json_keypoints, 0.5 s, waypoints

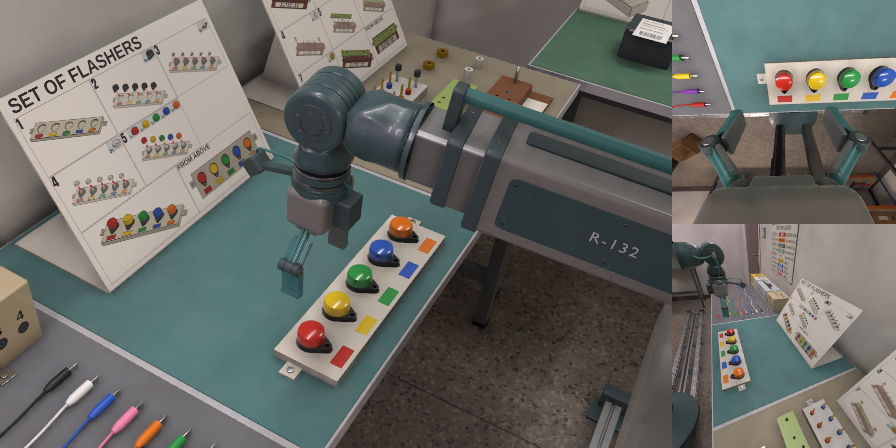R 538 60 148, 0 0 -100, 0 -100 0, 95. Camera 213 649 771, 35 -69 -63, -86 -50 6
{"arm": {"points": [537.8, 59.5, 267.8, 538.0, 117.3, 147.9, 537.6, 1.9, 147.8]}}

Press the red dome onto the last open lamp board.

{"arm": {"points": [537.9, 59.5, 274.3, 537.9, 117.3, 154.4, 537.6, 1.8, 154.3]}}
